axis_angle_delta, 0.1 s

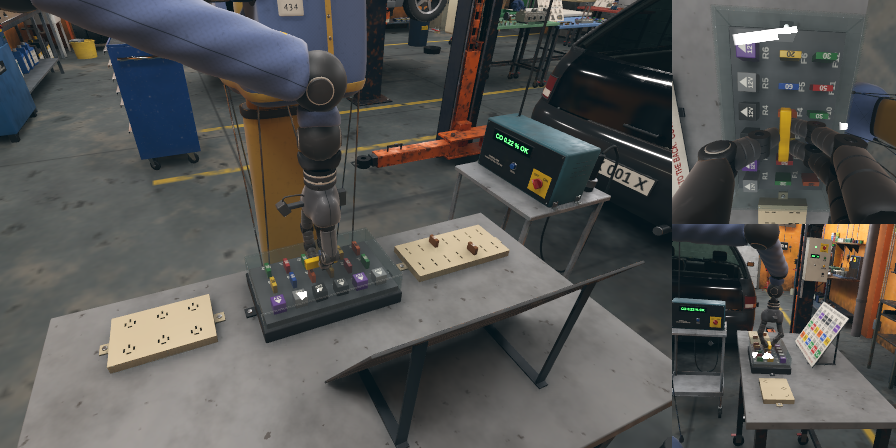R 673 -180 103, -1 1 -100, -100 4 1, 8, tips 0 -15 176, 15 15 178, -15 15 177. Base. Camera 1257 -403 620, -75 33 -57, 40 92 0

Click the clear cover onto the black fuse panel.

position: 0.0 0.0 -1.0; gripper: 0.0; thumb: 0.0 2.6 -1.4; index: 0.0 -2.2 -1.0; middle: 0.0 -2.2 -1.0
base: 0.0 0.0 0.0
